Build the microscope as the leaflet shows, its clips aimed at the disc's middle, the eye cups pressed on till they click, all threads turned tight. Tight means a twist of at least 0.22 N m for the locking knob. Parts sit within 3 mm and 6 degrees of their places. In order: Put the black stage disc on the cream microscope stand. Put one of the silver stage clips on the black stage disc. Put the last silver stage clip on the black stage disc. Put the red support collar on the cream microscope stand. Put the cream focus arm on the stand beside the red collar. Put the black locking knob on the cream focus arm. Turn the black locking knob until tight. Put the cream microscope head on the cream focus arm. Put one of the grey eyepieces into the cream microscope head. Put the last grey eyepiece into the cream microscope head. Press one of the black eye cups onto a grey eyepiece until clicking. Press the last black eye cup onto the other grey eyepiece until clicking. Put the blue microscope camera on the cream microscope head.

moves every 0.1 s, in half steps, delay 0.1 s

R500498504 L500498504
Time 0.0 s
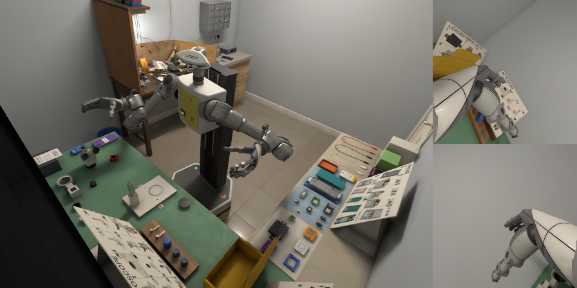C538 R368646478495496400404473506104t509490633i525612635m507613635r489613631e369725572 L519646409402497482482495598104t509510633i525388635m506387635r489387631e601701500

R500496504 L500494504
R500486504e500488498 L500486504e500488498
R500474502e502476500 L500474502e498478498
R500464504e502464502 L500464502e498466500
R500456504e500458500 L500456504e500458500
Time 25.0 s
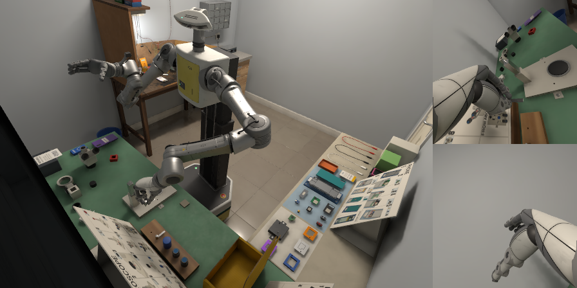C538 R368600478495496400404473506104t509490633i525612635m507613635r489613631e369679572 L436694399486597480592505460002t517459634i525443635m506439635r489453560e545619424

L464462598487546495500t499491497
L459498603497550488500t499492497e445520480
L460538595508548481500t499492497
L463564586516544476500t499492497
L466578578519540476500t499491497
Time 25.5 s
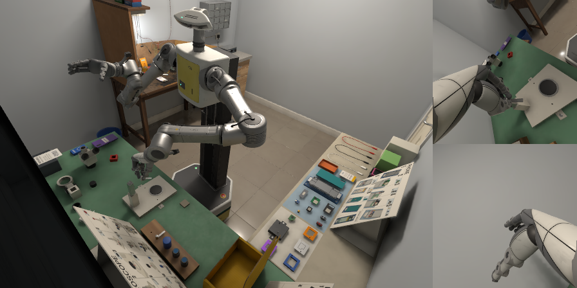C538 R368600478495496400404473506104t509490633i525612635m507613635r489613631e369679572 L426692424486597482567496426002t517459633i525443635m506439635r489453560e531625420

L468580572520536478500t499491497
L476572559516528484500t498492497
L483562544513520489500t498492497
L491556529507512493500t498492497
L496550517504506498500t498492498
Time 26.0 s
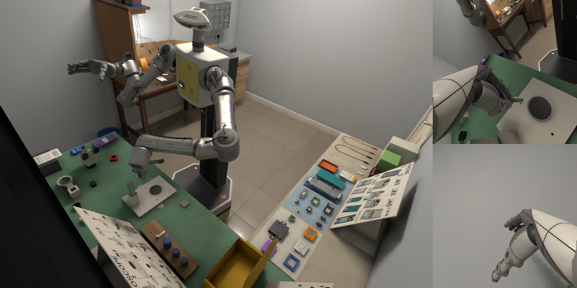C538 R368600478495496400404473506104t509490633i525612635m507613635r489613631e369679572 L420713440500600499544499410002t517459633i525443635m506439635r489453560e512641421

L499544506t498492498
L500536502t498491498
L500522504t498491497
L500508504t498491497
Lt498491497
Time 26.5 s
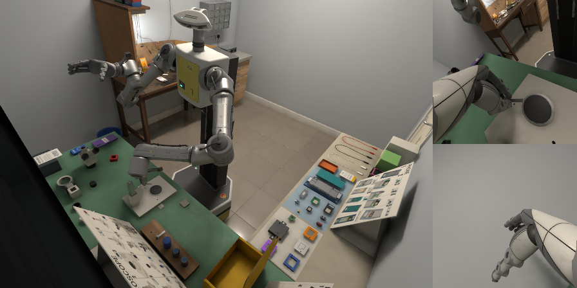C538 R368600478495496400404473506104t509490633i525612635m507613635r489613631e369679572 L420723441500600500543500410002t517459634i525443635m506439635r489453560e511646422

Lt498491497
Lt497491497
Lt497492497
Lt497492497
Lt497491497
L500498502500502500500t497491497
L502500502500512500500t497491497
L504504502498520502500t497491497
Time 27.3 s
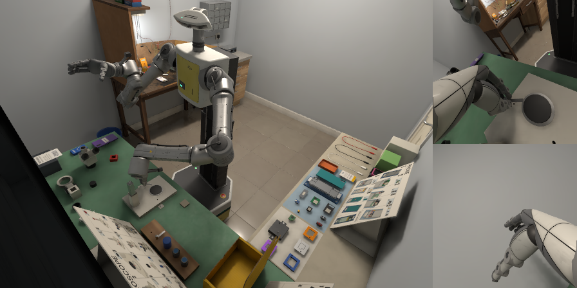C538 R368600478495496400404473506104t509490633i525612635m507613635r489613631e369679572 L420723441500600500539500408002t517459634i525443635m506440635r489453560e510647422

L502508502498516502500t497491497
L502510502500506500500t497492497
L500508504t496492497e488502499
L500508504t496492497
L500508502t496492497
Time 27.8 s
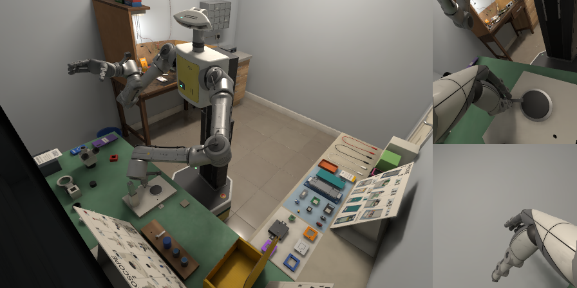C538 R368600478495496400404473506104t509490633i525612635m507613635r489613631e369679572 L420726441499600500533500405002t517459634i525443635m506440635r489453560e508647422

L502510502t496491497
L502510502t496491498
L500508502t496491498
Lt496491497
Lt496491497
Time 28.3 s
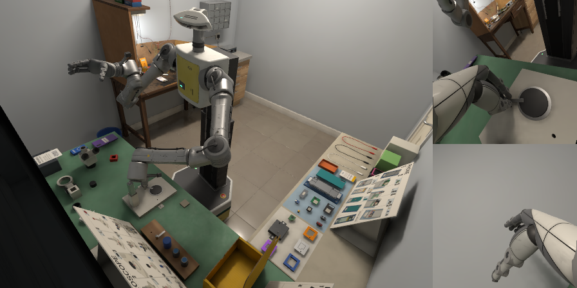C538 R368600478495496400404473506104t509490633i525612635m507613635r489613631e369679572 L420728441499600500533500406002t517459634i525443635m506440635r489453560e508649423

L500498504t496491497
Lt496491497m501506497
Lt498495498i500503499m500504498
Lt500499500i500501500m500501500
Lt500501500i500499500m499500500
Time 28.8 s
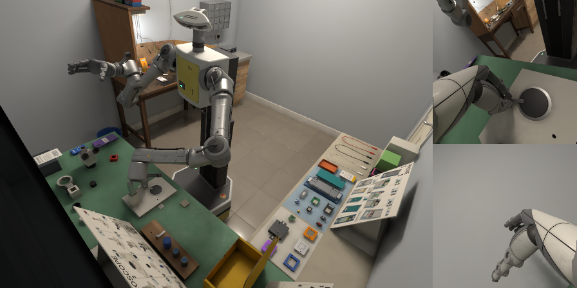C538 R368600478495496400404473506104t509490633i525612635m507613635r489613631e369679572 L420728441499600500533500406003t517460634i525443635m506439635r489453560e508649423

Lm500499500
Li500498500m500499500
Lt500501500m500498500
Lt499504500i500495500m500495500
Lt499506500i500491500m500493500r500502504
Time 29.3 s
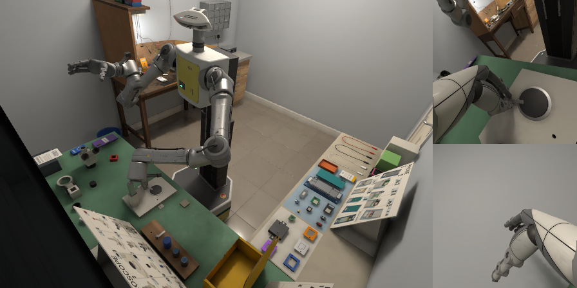C538 R368600478495496400404473506104t509490633i525612635m507613635r489613631e369679572 L420728441499600500533500406008t516462634i525440635m506436635r489453560e508649423

Lt499504500m501495500r500501505
Li500496500m501499500r500501506
Lr500501506
hold
Lr500502504
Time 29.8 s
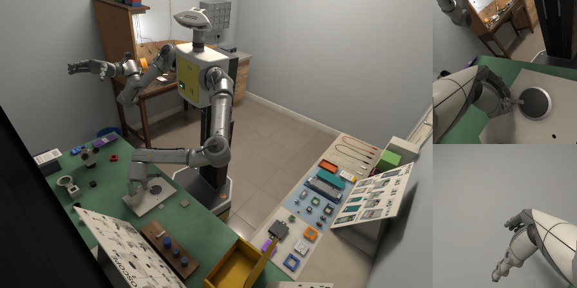C538 R368600478495496400404473506104t509490633i525612635m507613635r489613631e369679572 L420728441499600500533500406018t516466634i525432635m507432635r489455569e508649423

hold
hold
L500478502
L502458502t500502500i500498500m500498500
L506442495498496500500
L509432487494490503500
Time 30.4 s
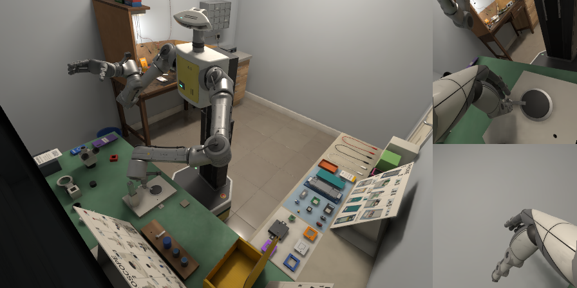C538 R368600478495496400404473506104t509490633i525612635m507613635r489613631e369679572 L421723441499600500533500406020t516467634i525432635m507432635r489457571e510645422

L518424466489480509500
L528420447485472514500
L535418436484466518500e584430499
L537420432482464520500
L538426427484462520500
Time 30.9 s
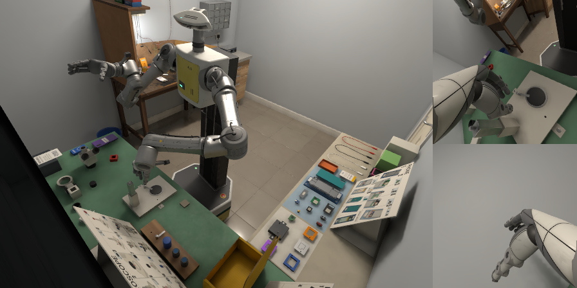C538 R368600478495496400404473506104t509490633i525612635m507613635r489613631e369679572 L427702427489598486555494417022t515468634i525430635m507431635r489457571e530628420

L540438421490458519500
L543460411498454516500
L546486404504454514500
L544518403511454507500
L540544407518456500500
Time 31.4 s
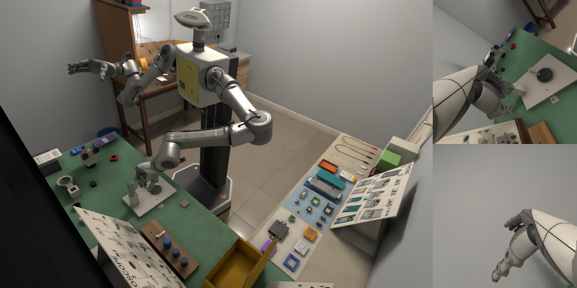C538 R368600478495496400404473506104t509490633i525612635m507613635r489613631e369679572 L436691405483596476582500443022t515468634i525430635m507431635r489457571e545618425

L535562414524458495500e485534496
L532570422523460491500e469542489
L529570430521464490500e465546490
L528566439519468490500
L519548456513478491500
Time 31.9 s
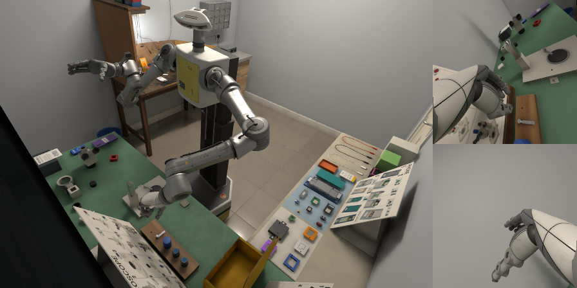C538 R368600478495496400404473506104t509490633i525612635m507613635r489613631e369679572 L446707382494600492598504479022t515468634i525430635m507431635r489457571e541626424

L513530472507486493500
L507514487504492496500
L504506496
L500502500500498498500
L500500502
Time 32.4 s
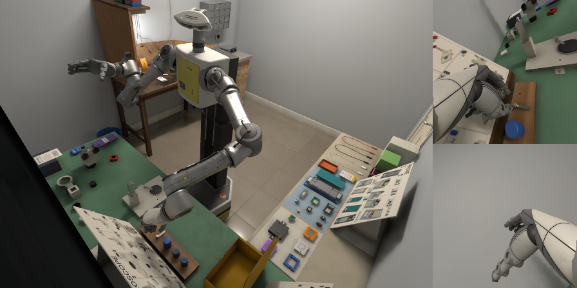C538 R368600478495496400404473506104t509490633i525612635m507613635r489613631e369679572 L450715374500600500600500491022t515468634i525430635m507431635r489457571e536632423

hold
hold
hold
L500516504
L500536504
L500540502
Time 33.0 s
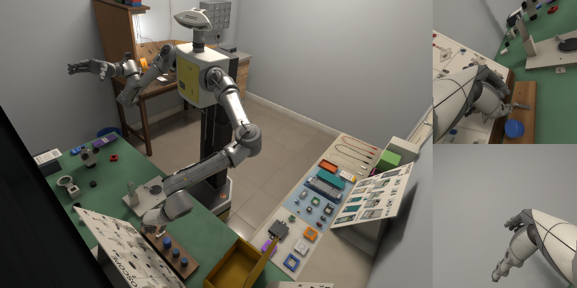C538 R368600478495496400404473506104t509490633i525612635m507613635r489613631e369679572 L450718374500600500600500492022t515468634i525430635m507431635r489457571e535635423

L500534502
L500530504
L500528504
L500516504
L500504504
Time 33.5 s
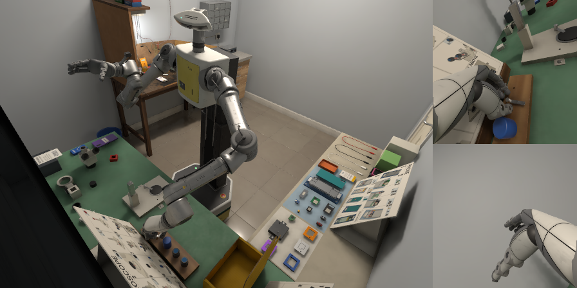C538 R368600478495496400404473506104t509490633i525612635m507613635r489613631e369679572 L450727374500600500600500492022t515468634i525430635m507431635r489457571e533640423

hold
Lt500498500i500501500m500502500
Lt501495500i500504500m500505500
Lt501495500
Lt501495500i500504500m500505500
Lt501496500i500504500m500505500
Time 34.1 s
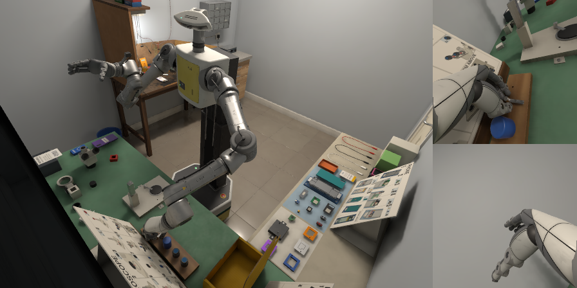C538 R368600478495496400404473506104t509490633i525612635m507613635r489613631e369679572 L450728374500600500600500492013t516464634i525434635m507435635r489457571e533640423

Lt501496500i500504500m500505500
Lt501496500i500504500m500505500
Lt500501500i500504500m500503500
Lt500498499i500501500m500501499
Lt501493498i499502499m500502498r500500499
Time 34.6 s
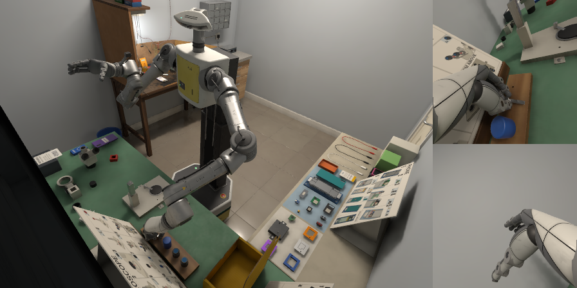C538 R368600478495496400404473506104t509490633i525612635m507613635r489613631e369679572 L450728374500600500600500492006t516462635i526439636m507441636r489457571e533640423

Lt501488496i499503498m499504497r500500497
Lt501488496i499504498
Lt501490497i499506498r500500497
Lt500495499i499506498m500501500r500500497
Lt500496499r500500497
